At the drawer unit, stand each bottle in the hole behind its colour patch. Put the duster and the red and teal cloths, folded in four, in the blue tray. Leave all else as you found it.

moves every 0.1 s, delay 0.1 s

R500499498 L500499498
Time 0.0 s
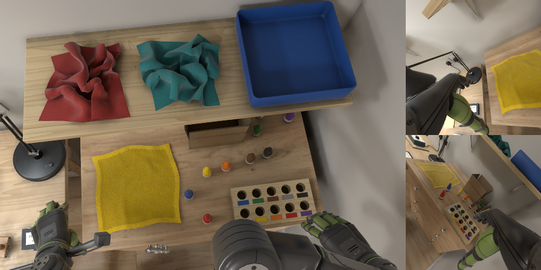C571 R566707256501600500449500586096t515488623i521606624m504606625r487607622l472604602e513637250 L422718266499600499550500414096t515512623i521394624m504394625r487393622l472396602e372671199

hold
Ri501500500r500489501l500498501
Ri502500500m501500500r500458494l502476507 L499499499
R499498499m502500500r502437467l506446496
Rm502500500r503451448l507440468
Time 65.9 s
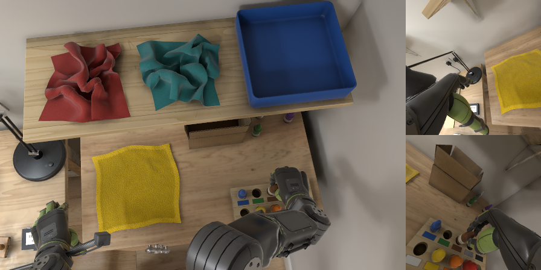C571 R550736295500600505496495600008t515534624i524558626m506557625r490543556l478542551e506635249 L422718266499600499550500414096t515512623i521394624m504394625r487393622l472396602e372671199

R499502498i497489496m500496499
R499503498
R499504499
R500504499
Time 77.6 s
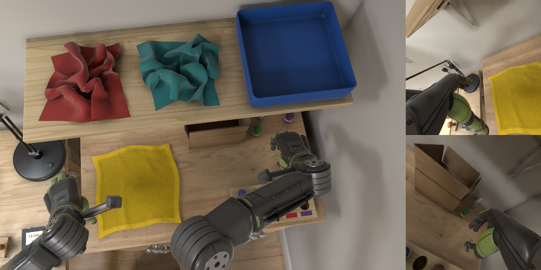C571 R551733317500600500487500599032t515524625i524571625m507570625r490540566l478539559e498663254 L426718284499600499550500414096t515512623i521394624m504394625r487393622l472396602e383691214

R499504515
R499505519
R498505521
R498505521
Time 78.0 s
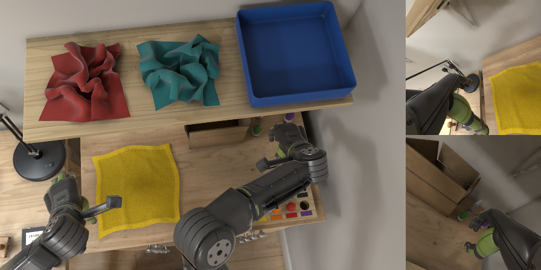C571 R551736325500600500487500599032t515523625i524571625m507571625r490540566l478539559e499666258 L426718284499600499550500414096t515512623i521394624m504394625r487393622l472396602e383691214

R497505521
R496505521e506511510
R495505521
R494505520
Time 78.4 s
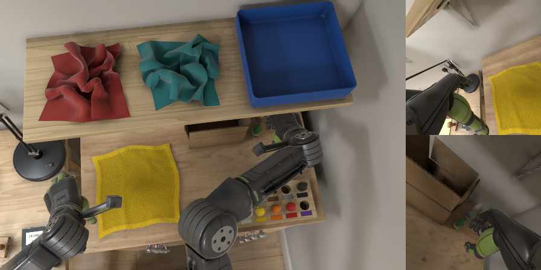C571 R549739335500600500487500599032t515523625i524571625m507571625r490540566l478539559e501671263 L426718284499600499550500414096t515512623i521394624m504394625r487393622l472396602e383691214

R491505517
R488505513
R484504507
R483504502
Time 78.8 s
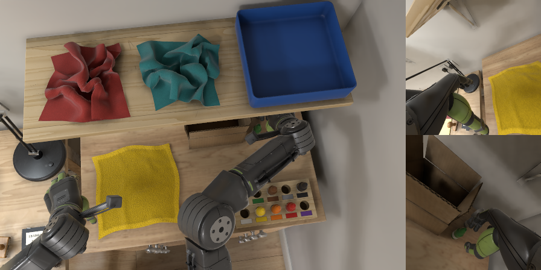C571 R545741342500600500487500599032t515523625i524571625m507571625r490540566l478539559e500676267 L426718284499600499550500414096t515512623i521394624m504394625r487393622l472396602e383691214

R487506499
R493508499
R498506499 L500499499
R499504499
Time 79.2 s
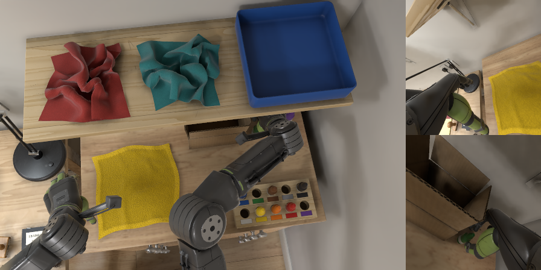C571 R541745342500600500487500599032t515523625i524571625m507571625r490540566l478539559e496677267 L426718284499600499550500414096t515512623i521394624m504394625r487393622l472396602e383691214

hold
hold
hold
Rt500506500i500496500m500495500
R500497498
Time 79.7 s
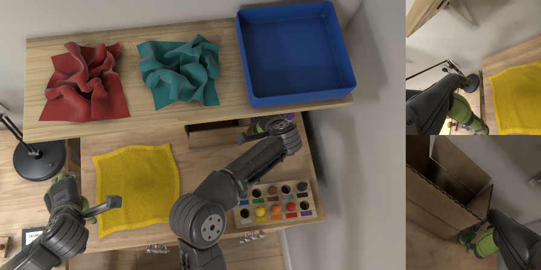C571 R540746342500600500487500599032t515523625i524571625m507571625r490540566l478539559e496678267 L426718284499600499550500414096t515512623i521394624m504394625r487393622l472396602e383691214

Rt500505500i500496500m500495500
Rt500505500i500496500m500495500
Rt500504500i500496500m500495500
Rt500504500i500496500m500495500
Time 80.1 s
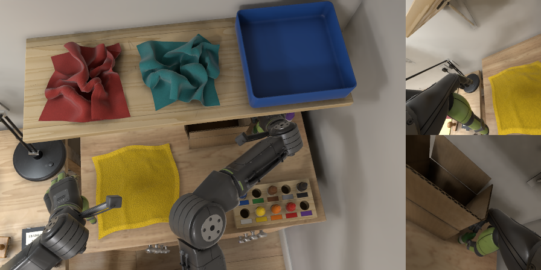C571 R541745342500600500487500599020t515530625i524566625m507564625r490540566l478539559e496677267 L426718284499600499550500414096t515512623i521394624m504394625r487393622l472396602e383691214

Rt500505500i500496500m500495500
Rt500505500i500496500m500494500
Rt500500499i500495500m500499499
Rt500500499i500495500
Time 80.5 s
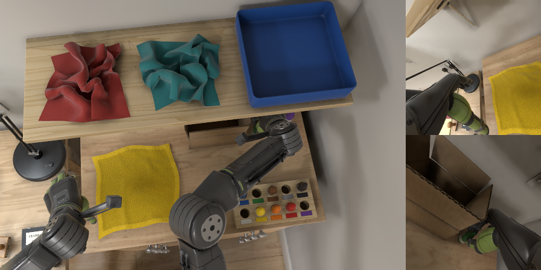C571 R541745342500600500487500599012t515533625i524561625m507559626r490540566l478539559e496677267 L426718284499600499550500414096t515512623i521394624m504394625r487393622l472396602e383691214

Rt500504499i499500500m500497499
Rt501511498i499499499m499495499r500500499
Rt501515496i499497498m499493498r500500497l501500497
Rt501513496
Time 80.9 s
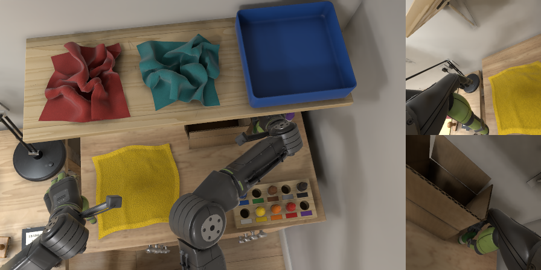C571 R541745342500600500487500599011t515533625i524559626m506559626r490540566l478539559e496677267 L426718284499600499550500414096t515512623i521394624m504394625r487393622l472396602e383691214

Ri499495499r500500497
Rt500511497m500492497r500500497l501501498
Ri499494498l501501498
Rr500500497l500500498
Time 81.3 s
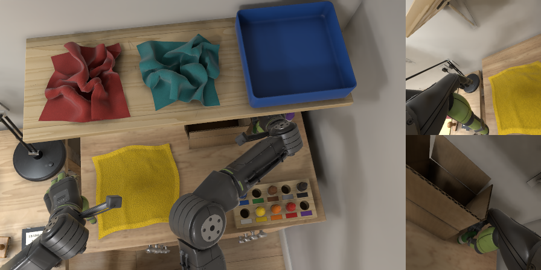C571 R541745342500600500487500599009t516535624i524560626m506559626r490540562l479539556e496677267 L426718284499600499550500414096t515512623i521394624m504394625r487393622l472396602e383691214

R499498498i499495498l500500498
R499494498i499496499r500501497l500500498e503497499
R500491497
R501490491r500501498l500501498
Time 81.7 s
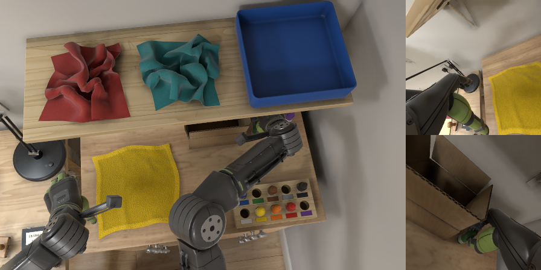C571 R540745342500600500487500599009t516534625i524559625m506558626r490540559l479540553e496677266 L426718284499600499550500414096t515512623i521394624m504394625r487393622l472396602e383691214

R502492482
R504493472
R504494465500499500500i499495498r499501499l500501499
R502493462500497500500e498481482
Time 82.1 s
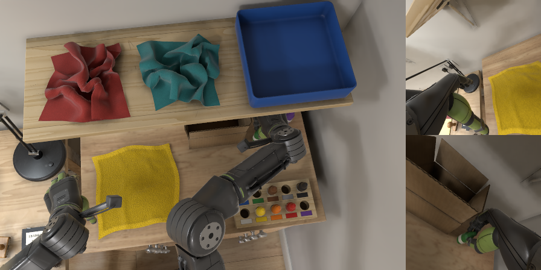C571 R542742335500600500487500599009t516534625i524559626m506558626r490541557l479541551e495673263 L426718284499600499550500414096t515512623i521394624m504394625r487393622l472396602e383691214

R498490462499496500500t500512496m500492496r499501499l500501500e498480480
R495486462499494500500t500514495i499494498m500491495r500501499
R492484462499492500500t500515495m499490495
R491485462500492500500
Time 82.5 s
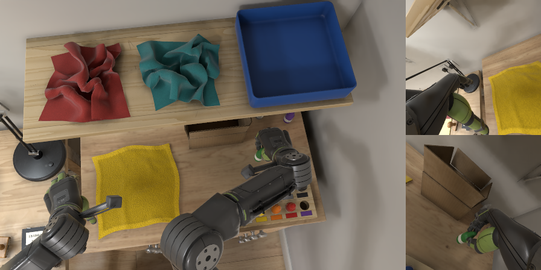C571 R542738319500600500481500598009t516534625i524559625m507558626r490542556l478542551e493664254 L426718284499600499550500414096t515512623i521394624m504394625r487393622l472396602e383691214

R493488462501494500500
R496492463501495501500
R499496465502496501500e502488479
R500499470502498500500e503489480
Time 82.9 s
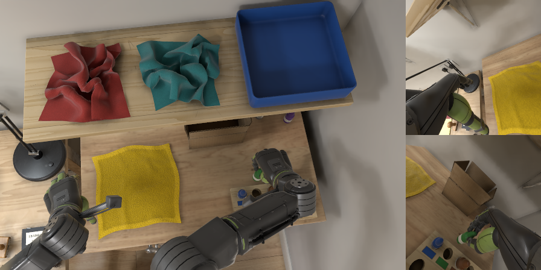C571 R539733303500600502472498596008t515535625i524559625m506558626r490543556l478542551e491657244 L426718284499600499550500414096t515512623i521394624m504394625r487393622l472396602e383691214

R499501477501499500500t500513496m500492496e506490482
R499503487t499510497i499496498m500493496e506493490
R499504495
R500503499i499496499
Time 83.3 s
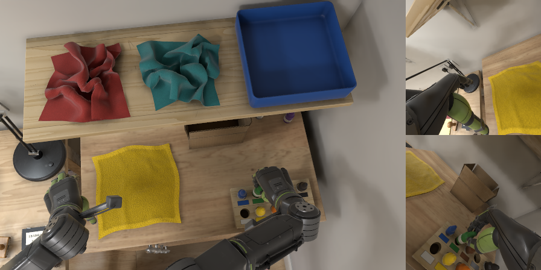C571 R539734294500600504470496595009t515534625i524559625m506558625r490543556l478542551e493653236 L426718284499600499550500414096t515512623i521394624m504394625r487393622l472396602e383691214

hold
hold
hold
R500499498501500499500
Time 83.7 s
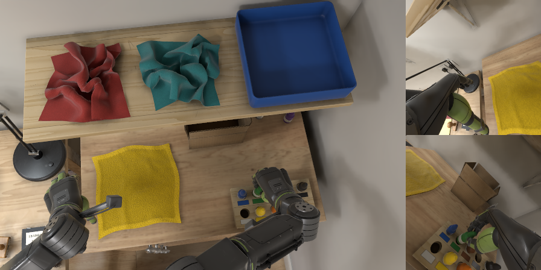C571 R539735294500600504470496595009t515534625i524559625m506558625r490543556l478542551e493653237 L426718284499600499550500414096t515512623i521394624m504394625r487393622l472396602e383691214

R500500498
R499501498502500498500
R499502498
R499502499502500499500
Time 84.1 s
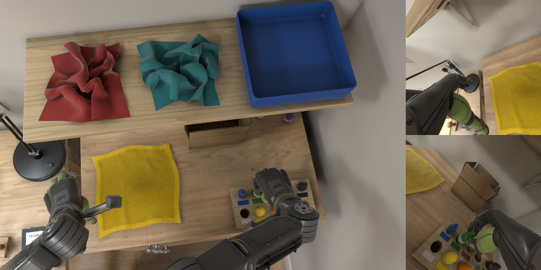C571 R539736294501600505470496595009t515534625i524559625m506558625r490543556l478542551e493653236 L426718284499600499550500414096t515512623i521394624m504394625r487393622l472396602e383691214

R500503499
R500504499
R500504499
R499504498
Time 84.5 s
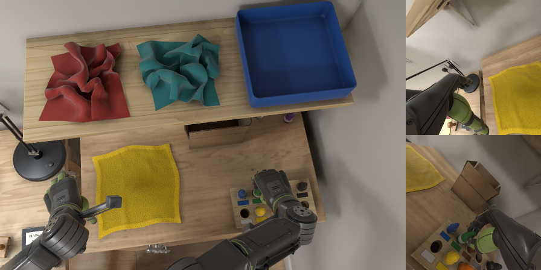C571 R539738294502600507470494595009t515534625i524559625m506558625r490543556l478542551e493653236 L426718284499600499550500414096t515512623i521394624m504394625r487393622l472396602e383691214

R499504498
R500505499
R500505499
R500505499
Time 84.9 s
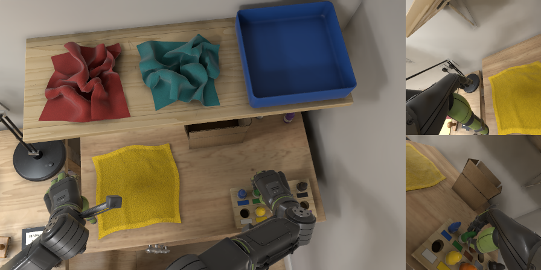C571 R539740294502600507470494595009t515534625i524559625m506558625r490543556l478542551e494654238 L426718284499600499550500414096t515512623i521394624m504394625r487393622l472396602e383691214

R499504499
R499504498
R500504498
R500504499
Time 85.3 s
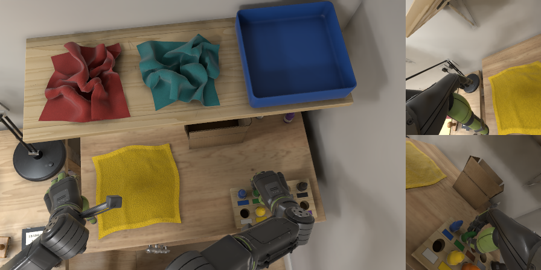C571 R539743294502600507470494595009t515534625i524559625m506558625r490543556l478542551e495654239 L426718284499600499550500414096t515512623i521394624m504394625r487393622l472396602e383691214

hold
hold
Rt499512497i499495498m500491496
R500499499
